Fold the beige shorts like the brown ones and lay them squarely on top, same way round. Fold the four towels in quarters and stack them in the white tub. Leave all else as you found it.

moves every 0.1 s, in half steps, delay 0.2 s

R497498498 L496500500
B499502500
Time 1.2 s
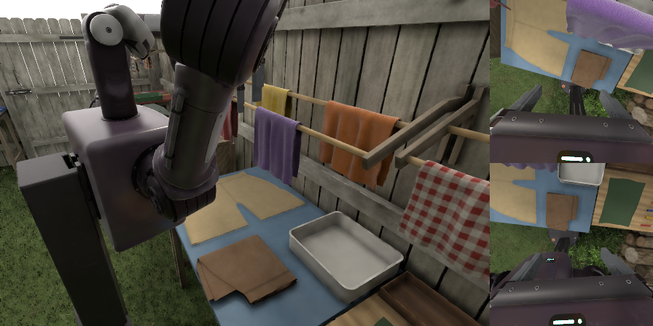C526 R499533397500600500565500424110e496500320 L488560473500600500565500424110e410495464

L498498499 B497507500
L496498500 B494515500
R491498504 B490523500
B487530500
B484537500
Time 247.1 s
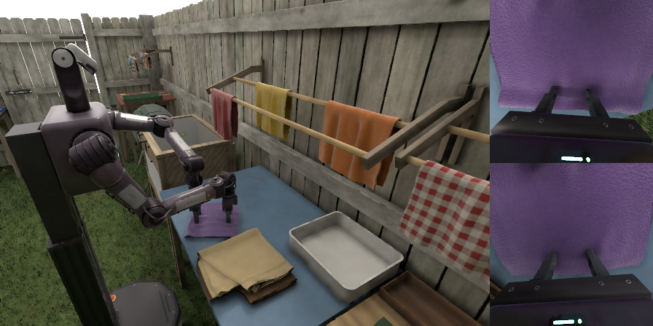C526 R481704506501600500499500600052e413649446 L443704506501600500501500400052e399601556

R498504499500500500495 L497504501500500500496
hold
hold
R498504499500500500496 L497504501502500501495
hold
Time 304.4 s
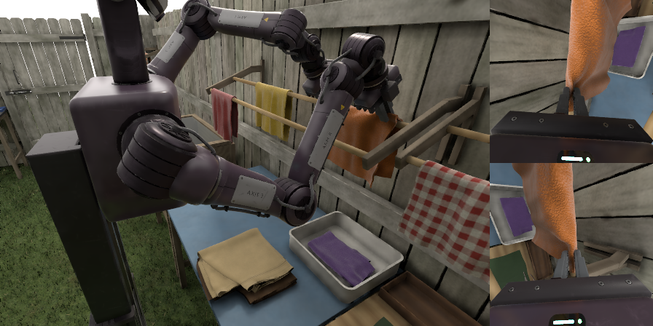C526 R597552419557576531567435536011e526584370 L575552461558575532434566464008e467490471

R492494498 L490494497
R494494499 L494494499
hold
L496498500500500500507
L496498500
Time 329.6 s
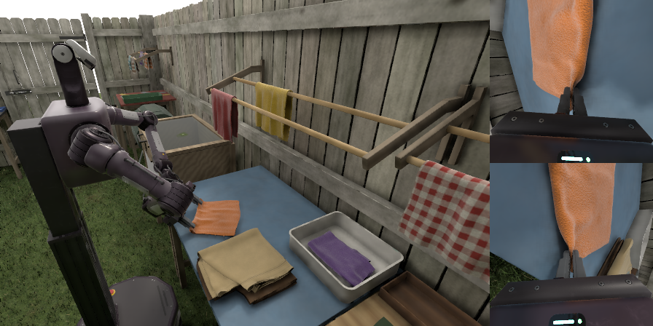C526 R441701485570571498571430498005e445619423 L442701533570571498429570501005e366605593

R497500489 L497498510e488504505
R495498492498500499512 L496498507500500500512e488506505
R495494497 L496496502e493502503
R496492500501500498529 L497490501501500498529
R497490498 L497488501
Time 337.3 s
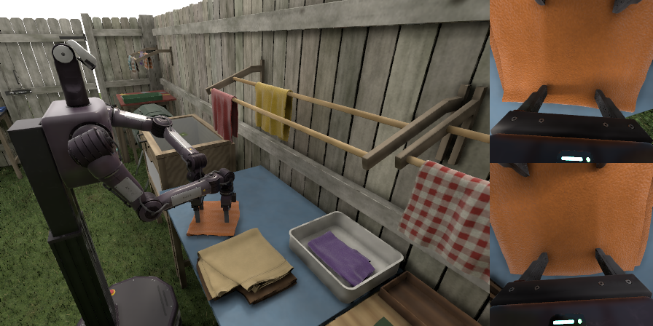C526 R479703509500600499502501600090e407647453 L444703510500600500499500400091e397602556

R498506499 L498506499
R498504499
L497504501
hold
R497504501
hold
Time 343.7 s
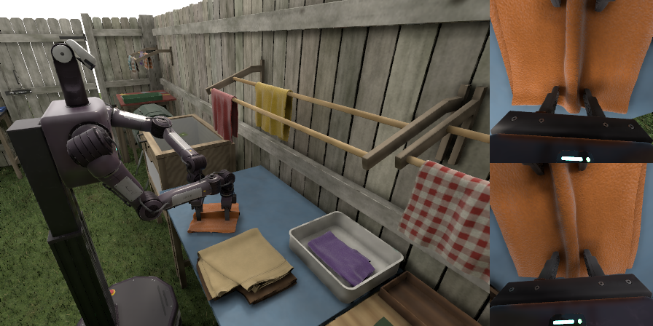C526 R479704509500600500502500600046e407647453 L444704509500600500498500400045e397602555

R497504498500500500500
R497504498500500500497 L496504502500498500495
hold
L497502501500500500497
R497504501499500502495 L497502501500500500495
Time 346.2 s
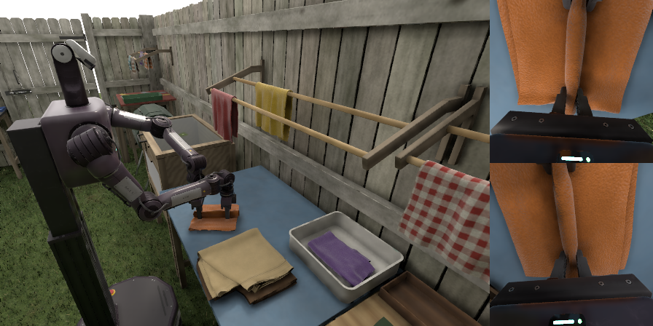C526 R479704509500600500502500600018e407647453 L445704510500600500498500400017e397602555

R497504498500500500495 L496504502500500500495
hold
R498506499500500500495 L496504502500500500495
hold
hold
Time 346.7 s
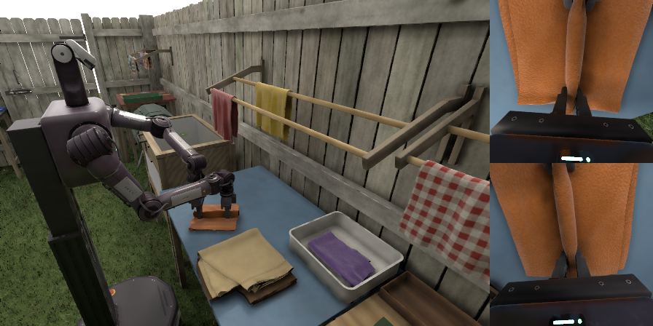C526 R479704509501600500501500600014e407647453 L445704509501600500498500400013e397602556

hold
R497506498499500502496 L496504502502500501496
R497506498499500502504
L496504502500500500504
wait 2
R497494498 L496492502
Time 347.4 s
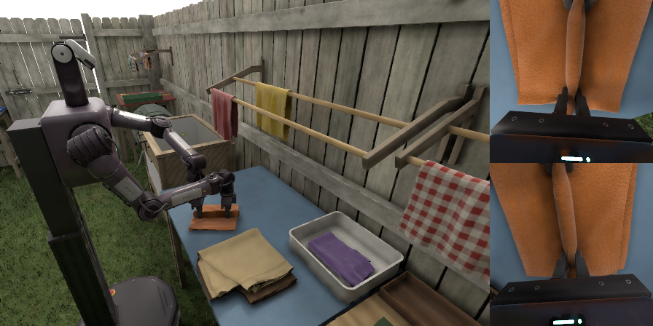C526 R479704509500600500501500600013e407647453 L445704509501600500498500400012e397602556

R497480498 L496480502
R498472499498500499504 L496472502502500501504
R497464501 L496464500
R496458500500500500500 L494458499
R497454501 L496454500
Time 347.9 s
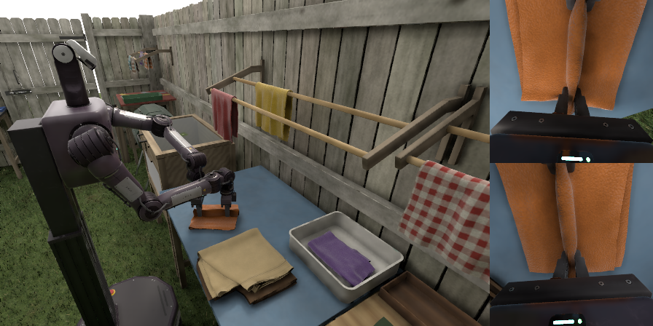C526 R479699509500600499501501600011e407647453 L444698510500600501498501400011e397600557

R498450499 L497452501e505470508
R498448499 L498450499
R497448501 L497448501e506462506
R497450501 L497450501e503456507
R498454499e514490504 L497456501e505454503
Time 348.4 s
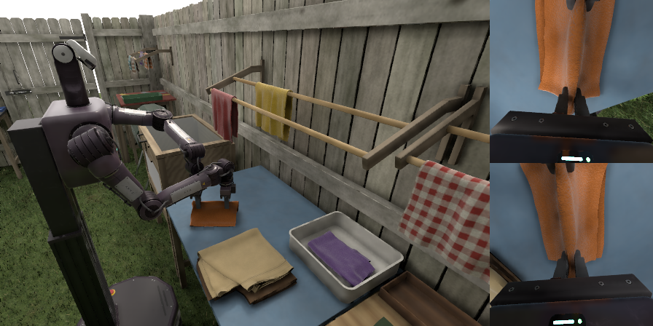C526 R479687509500600500502500600011e408647455 L444687509501600501498501400010e398591560

R498462499500502500500 L497462501e507456497
R499468502504508498500 L497466501504508498500e510454492
R500470504509516493500 L500470504509516496500e508452486
R498472503511520493500 L500474507512520495500e505460487
R497474501510520494500 L500474507510520494500e503460488
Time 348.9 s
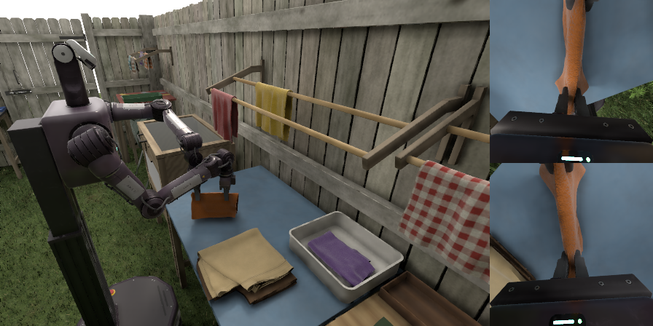C526 R479676510501600502506498600011e408646455 L445676510502600503494503400010e399578559

R498474503510520494500 L503474511511520493500e502454485
R500474504511522493500 L503474514513522494500e500460488
R498476503511522493500 L502474515512522495500e499470490
R496476502510520494500 L504474516510520494500
R496476502510520494500 L505476519511520493500
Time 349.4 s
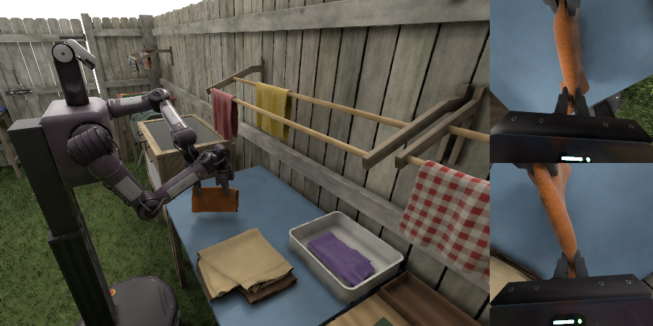C526 R479668510510599512527485595011e406648453 L446668513509599514474515405010e399567556

R498476503513520494500 L506478522513522494500
R497478505513520494500 L507478523513522494500
R495480504510522494500 L507478523511520493500
R496480502510522494500 L508478526511520493500
R496480502511520493500 L510480527512520495500
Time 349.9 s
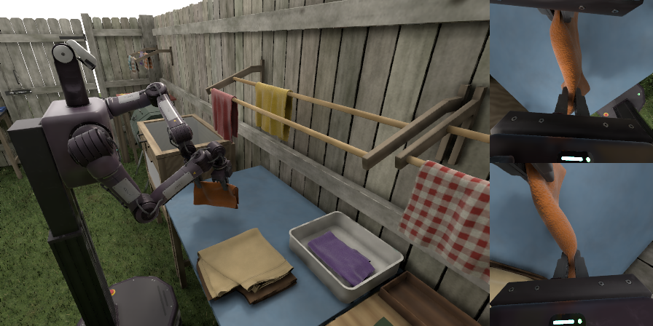C526 R479663511517596520541475587011e403649451 L448663518517596521459526413010e398561557

R495482504511520493500 L510482529512520495500
R496482502510520494500 L510482529511520493500
R496484502510520494500 L510484529511520493500
R495484504513520494500 L511486532511522493500
R493488503513520494500 L512486535511522493500
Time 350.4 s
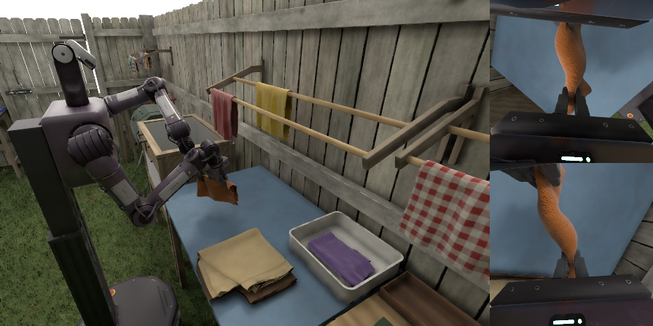C526 R478658512527593525555464575011e402650447 L451658526527593526445537425010e396556559

R493488503511520493500 L510488534510520494500
R496490502511520493500 L511490537512520495500
R496492502510520494500 L514490536513520494500
R495492501512522495500 L513492538511520493500
R495494501510520494500 L512494535510520494500
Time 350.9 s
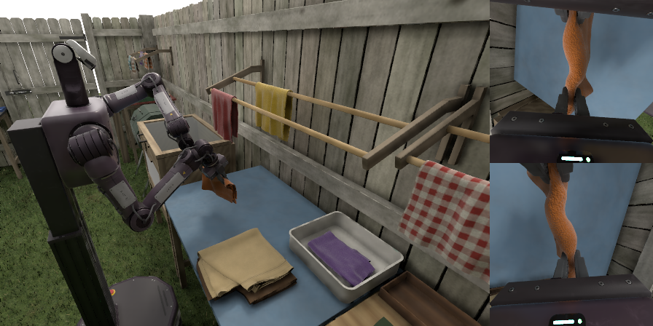C526 R478656513538588529565452559011e401651441 L455655536537588530434548442010e392552564

R496496502508512495500 L507496523507512497500
hold
hold
hold
hold
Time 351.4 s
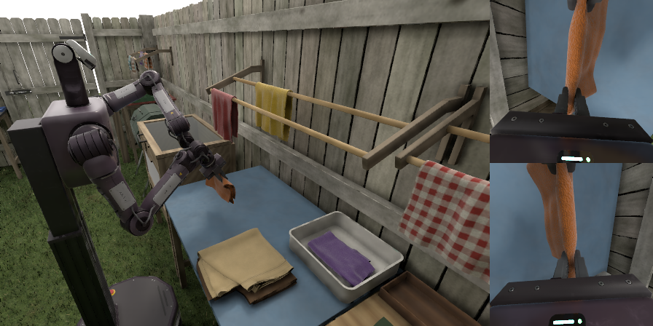C526 R477655514544585530570447548011e402651437 L458654542544585530430553452010e390551567

hold
B501498500
B503492499
B505485498
B508477497
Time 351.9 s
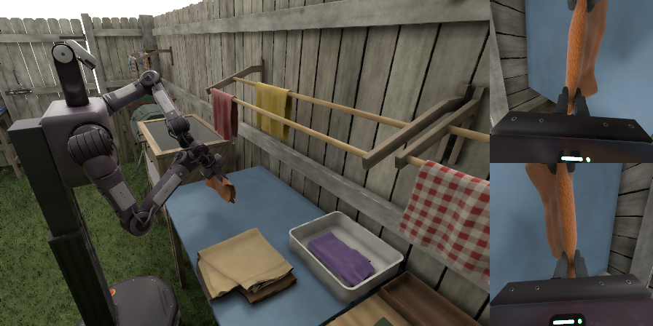C526 R477655513544585530570447548011e403651436 L458654541544585530430553452010e391551566

R502500492 B511470496
B513463495
B515458494
B517453494
B518448493
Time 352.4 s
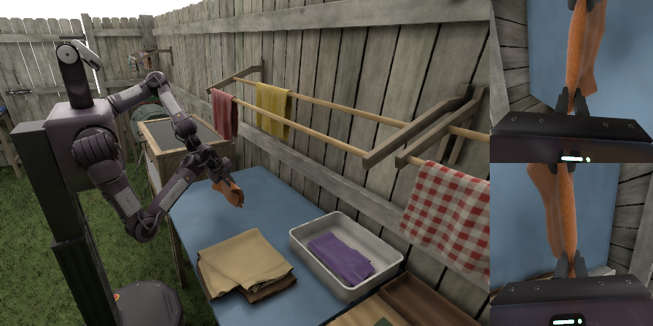C526 R490655500544585529571447547011e416651423 L471655528544585530429553453010e406551552

B519444493
B521441492
B522438492
B522436492
B522436492
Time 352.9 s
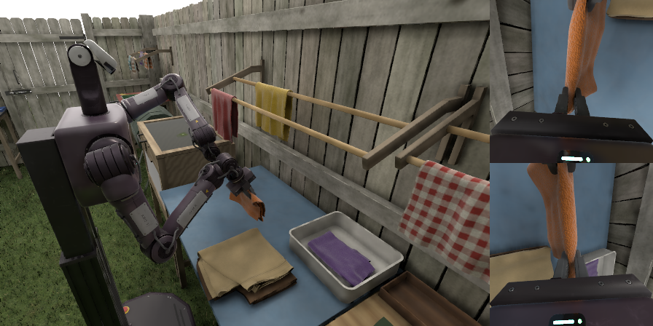C526 R514655474545585528572447545011e439651398 L496654503545585528428553455010e433551528

B522437492
B522438492
B521440492
B520443492
B519447493
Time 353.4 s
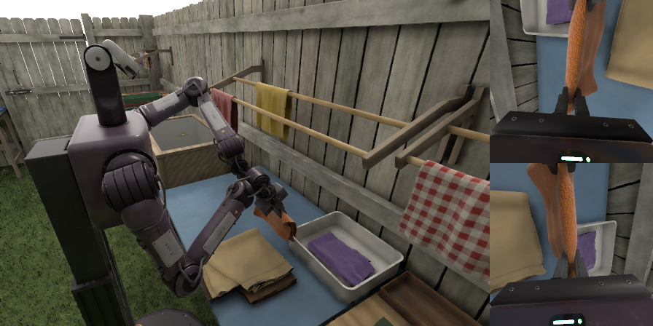C526 R541655443546585527573447543011e463651370 L524654472546585527427553457010e461551500

B517451494
B515456494
B513462495
B511469496
B509476497
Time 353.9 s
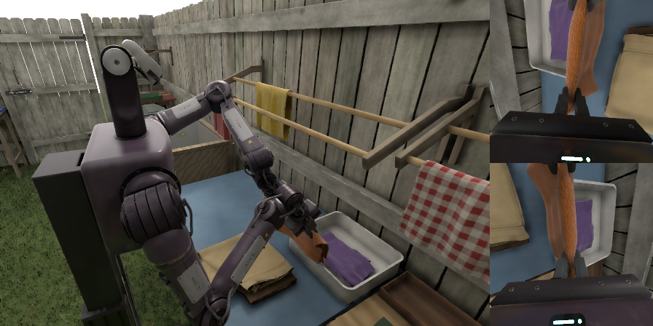C526 R562655418546585526574447541011e481651348 L545654448546585526426553459010e482551479

B506483498
B503491499
hold
L493498503501502498500
hold
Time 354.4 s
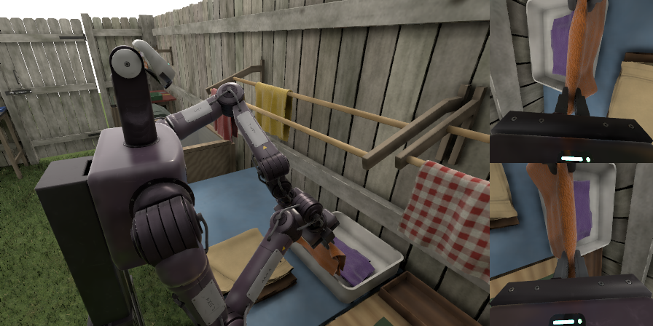C526 R569655409547585525575447540011e486651341 L553655439546585526425553460010e488551472

hold
hold
hold
L498498499
hold
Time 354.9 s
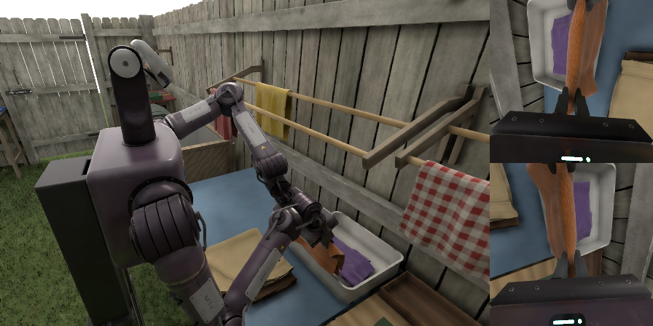C526 R569655410547585525575447540011e486651342 L553655440547584526425554460010e488551472

hold
hold
hold
hold
hold
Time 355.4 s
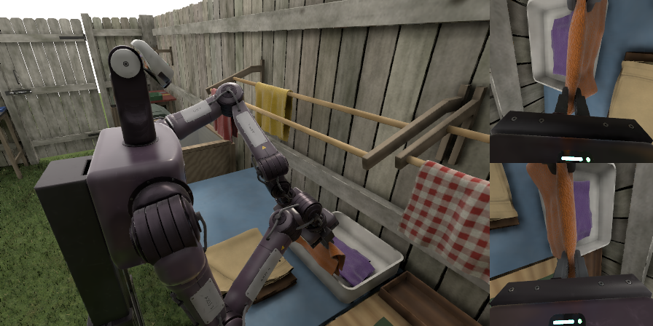C526 R569655410547585525575447540011e486651342 L553654440547584526425554460010e488551472

hold
hold
hold
hold
hold
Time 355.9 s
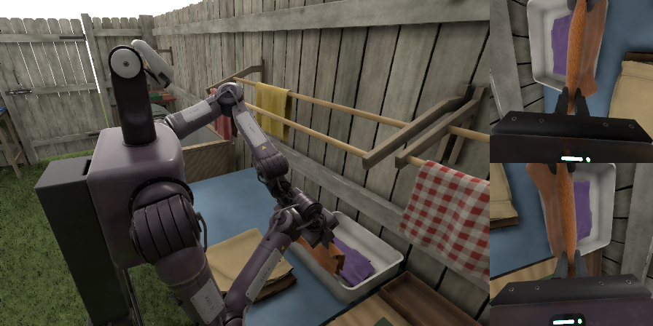C526 R569655410547585525575447540011e486651342 L553654440547584526425554460010e488551472

hold
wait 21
R517498510502500497500 L517498510502500497500
R537498520503500495500 L536498521503500495500
R547498526504500493500 L546500528503500495500
R547498526504500493500 L548500529504500493500
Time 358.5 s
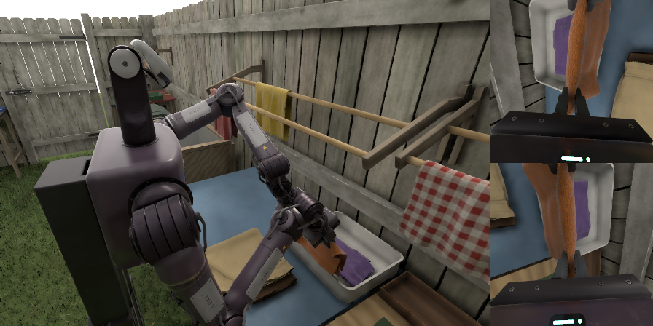C526 R573655412548584526574445540011e487651345 L557654442548583527426555461010e489552472

R547498526504500493500 L547500526504500493500
R547500526505502491500 L546500525504502493500
R547500526505502491500 L547500526502502492500e507530509
R549500527504500493500 L548502529502500492500
R551502528504500493500 L550504530502500492500
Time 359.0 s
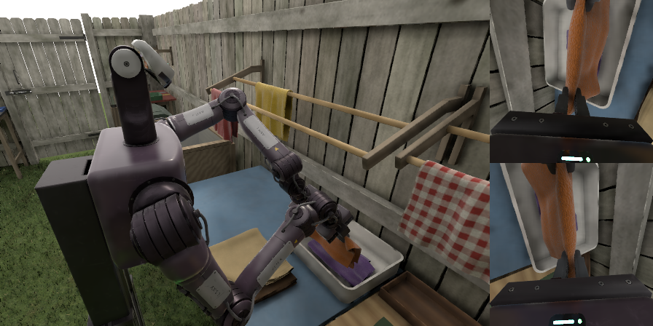C526 R587655419553580529570440538011e492648354 L571655449553580529430560463010e490557472

R553502529505500491500 L553504529505500491500e511540502
R555506528504500489500 L556508531506500490500
R560512533506500485500 L558514535507500488500e513550494
R563520535509500485500e520478537 L563520535509500485500e512558491
R563526535508500486500e522474537 L563526535507500483500e512566488
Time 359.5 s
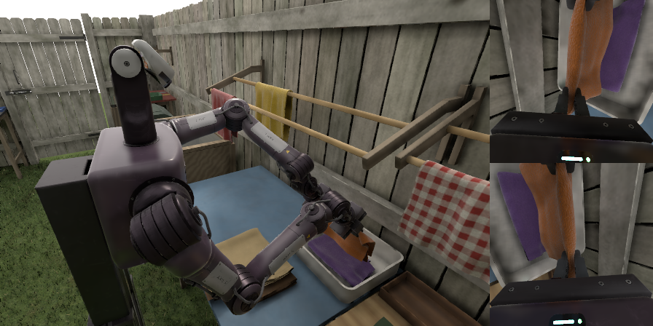C526 R603658428559574532565433535011e497644363 L586658458559574532435567465010e493567472

R556530531506500485500e524476526 L556528531506500485500e511564486
R546530525506500485500 L546530525506502485500e506562485
R532530517507500488500e519482511 L534530518507502488500e505560484
R522530511505500491500e518476508 L522530511504500493500
R515530506 L514530508501500494500
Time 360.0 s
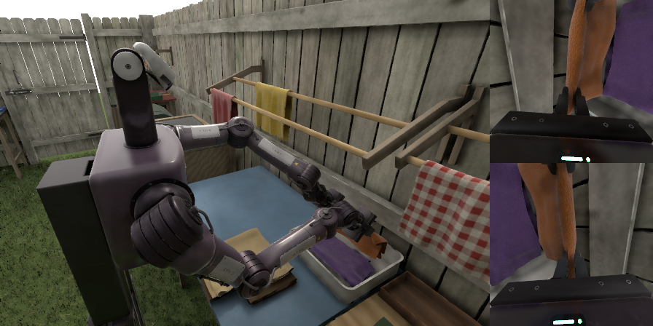C526 R617667436567565537557424531011e502639369 L601667466567564536443576470010e495583470

R508534502502502497500 L507534504503500495500
R500524500 L497526501501500498500
R490524494499500502500 L487522495499500502500
R481520489 L480518490498500503500
R476514486498500503500 L475516487498500503500
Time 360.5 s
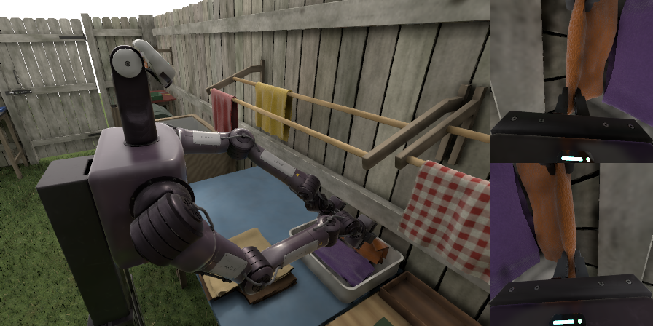C526 R619675437568563537555422530011e503638369 L603675467568563537444578470010e495590466

R473512486497500505500 L473514486497500505500
R473512486496500507500 L473512486497500505500
R471512485496500507500 L472510488496500507500
R471508485496500507500 L469508486495500509500
R468506483495500509500 L468506483495500509500
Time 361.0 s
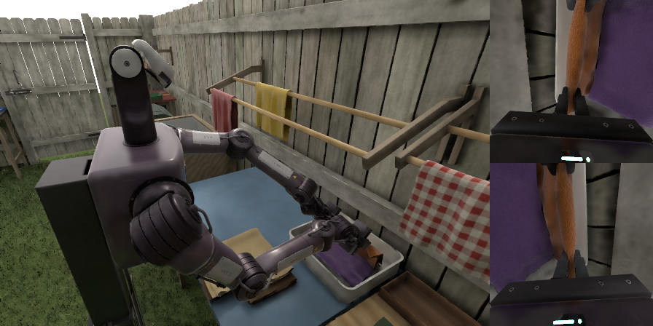C526 R613679433565567535559426532011e499641367 L597679463565568535441574468010e494590469

R469504482495500509500 L468504483496500507500
R479502488 L478500489
hold
L497498501501500503500
hold
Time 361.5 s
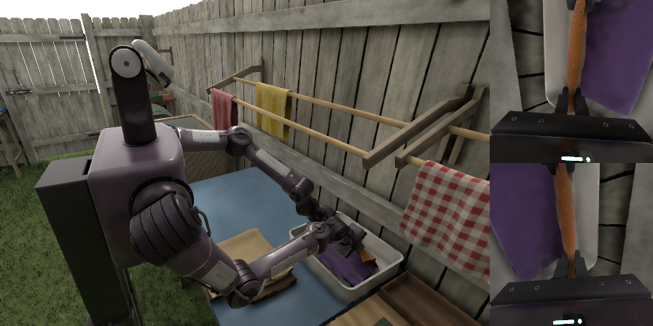C526 R607681430561572533563430534011e496644365 L591681460562571533437570466010e493589472

hold
hold
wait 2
L495498501
hold
R497496498
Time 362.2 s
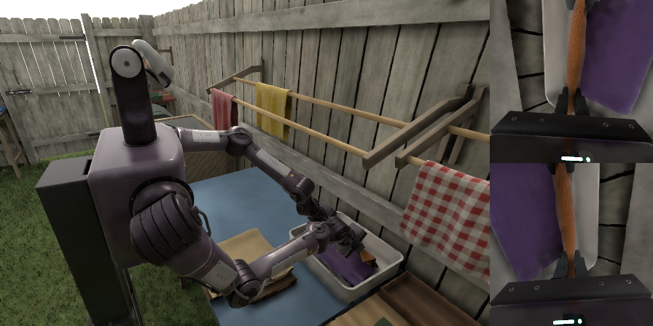C526 R607681430561572533563430534011e496644365 L591681460561572533436569466010e493589471

hold
hold
hold
R491506492497500505500 L489504496497500505500
R483512490494500510500 L482512492495498509500e502502492
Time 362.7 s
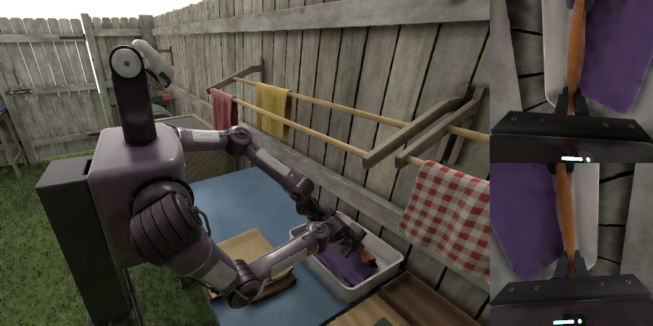C526 R607680430561572533563430534011e496644365 L591681460561572533436569466010e493589472

R479514488494500510500 L477516491494498510500
R479516488494500510500e500496507 L478516489494500510500
R479518488494500510500 L478518489495500513500
R480520490493500512500 L479520492495500513500
R483524490493500512504 L479524492493500512500
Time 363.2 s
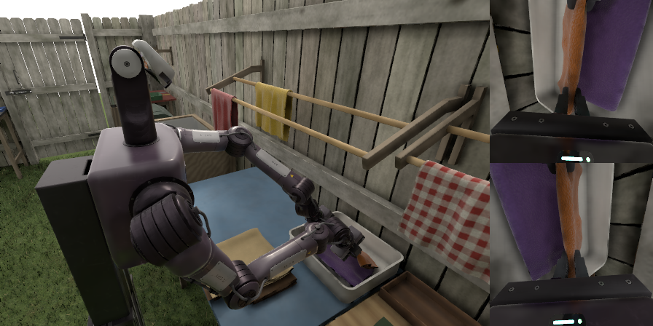C526 R602685427554579529569438538011e494644365 L586685458554579529431561462010e493589471

R483526490495500513500 L479528492493500512500
R482526492495500513500 L481528493493500512500
R485522491493500512500 L483522493495500513500
R488518493495500509500 L487516495497500510500
R491512495497500505500 L490512497497500505500
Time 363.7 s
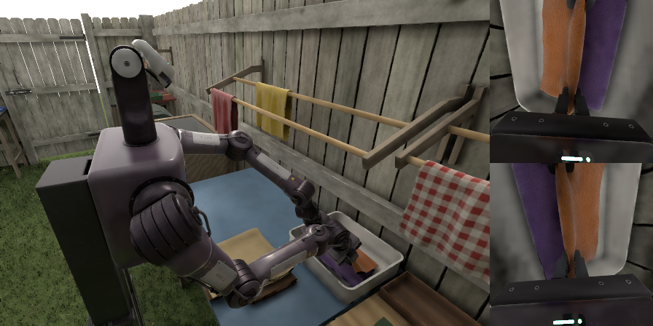C526 R598692425545586524576449541010e496644365 L582692455545586524424551459010e493593469

R493508496497500505500 L491508499497500505500
R495504497 L493504500
R497500498498502503500
hold
L496498500499500502500
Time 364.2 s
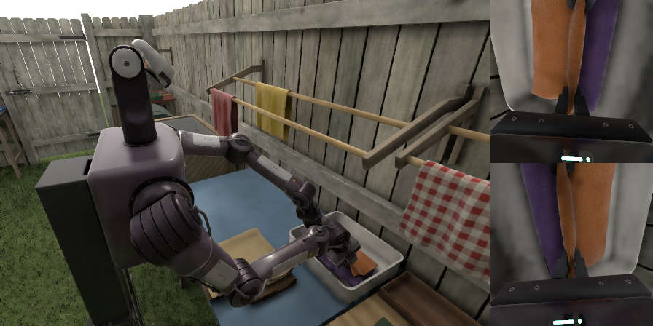C526 R597695425541588522578453542010e496643365 L581695455542588522423547458010e494594468

hold
hold
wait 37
R495496497500500500510 L496496500500500500510
R493494496500500500526 L494494499500500500526
R491492495 L490492497
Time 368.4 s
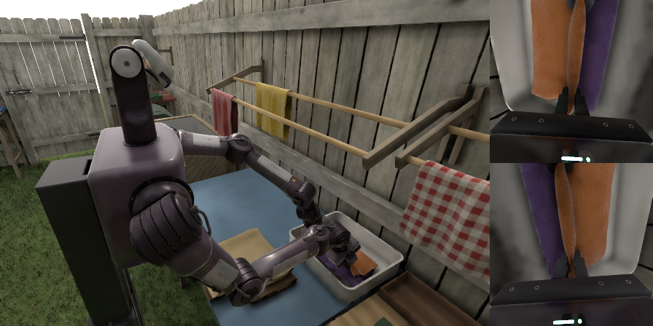C526 R597694424541588522578453542010e496643365 L581695455542588522423547458010e493594468

R490492494500500500528 L487492495499500502528
R486494492499500502500 L485492494
R483494493499500502530 L483492493499500502506
R480494490499500502500 L482492492
R477492488498500503500 L477492488499500502500
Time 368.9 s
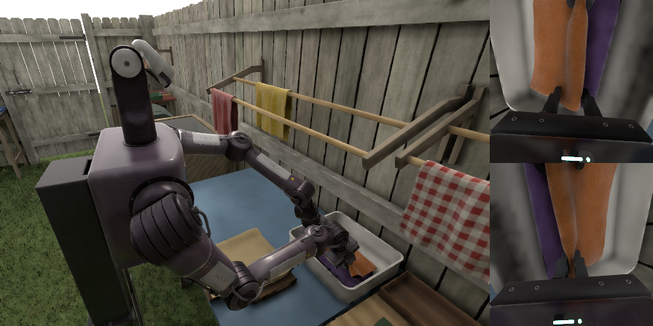C526 R595693423541588522578453542021e494645363 L578693454541589522422546458040e493593471

R473492486497500505500 L472492484498500503500
R471490485497500505500 L471492485497500505500e501490503
R470488484497500505500 L471488485498500508500
R471484485497500505500 L470484484
R474478485499500502500 L470478487
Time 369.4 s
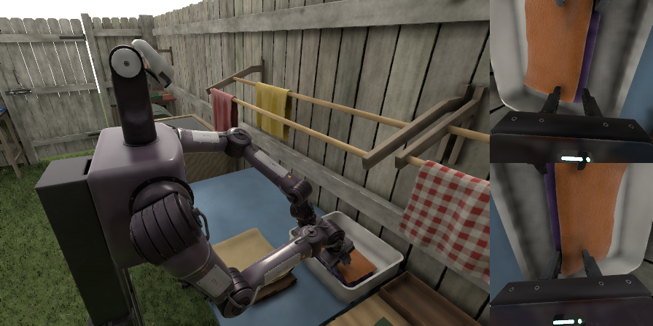C526 R588691419537590520580457543040e490647360 L571691450537591520420542457040e492590473

R480468486501500498500 L475470492501500498503
R482462487502500497500 L480460495502500497500
R483458485503500495503 L478458494502500497500
R484454484506500490500 L478454498504500489500
R489450484507500483504 L479452499507500483500
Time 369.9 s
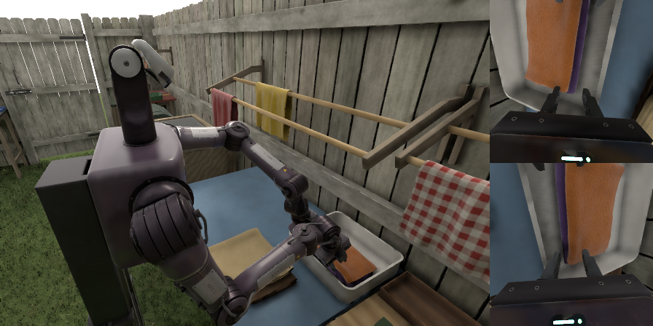C526 R582683415539590521579456543040e486650355 L565683448538590521421544457043e491585479

R490450482508500482500 L478448501510500483500e495470516
R491448480510500483500 L477446503511500481503e492472514
R492444479511500481500e467508492 L476444505511500481500e492472514
R492446479508500482500e471506494 L478446506510498483500e493474512
R494466487504500489500e486504496 L486466503506498490500e497486505
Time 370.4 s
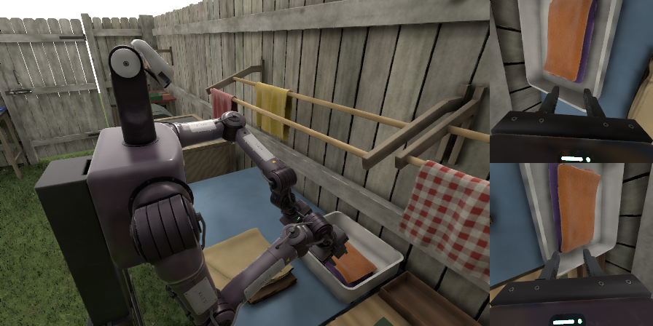C526 R580668410553580529570440538044e478653349 L559668448553580528430560462046e488577484

Re497500501 L495490501502500497500e499496502
hold
hold
hold
hold
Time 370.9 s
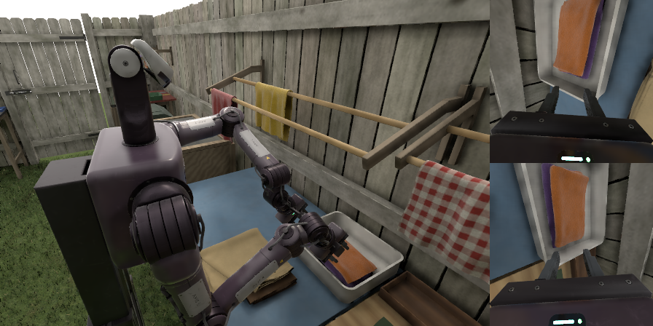C526 R580664409557577530567436537044e476653348 L558664449557577531433564464046e487575485

B499502500
B497507501
B495515502
B492524503
B489531505
